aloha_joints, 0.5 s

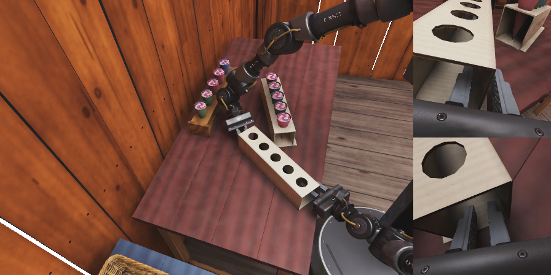R joints 56 38 -128 36 1 69 -144, 477 -384 18, -11 76 -63, 99 15 0, 16. L joints 34 9 -120 73 38 1 -135, 342 -139 38, 33 -92 -20, -94 -33 -2, 24. Torso joints 876. Base. Camera 684 295 899, -5 -66 -75, -97 22 -12
[0.593, 0.151, -2.097, 1.280, 0.669, 0.013, -2.351, 0.22, 0.973, 0.670, -2.233, 0.634, 0.020, 1.209, -2.520, 0.15, 0.876, 0.000, 0.000, 0.000]

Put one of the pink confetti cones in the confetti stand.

[0.630, 0.300, -2.167, 1.491, 0.738, -0.015, -2.422, 0.22, 1.154, 0.819, -2.315, 0.859, -0.015, 1.152, -2.495, 0.15, 0.877, 0.000, 0.000, 0.000]
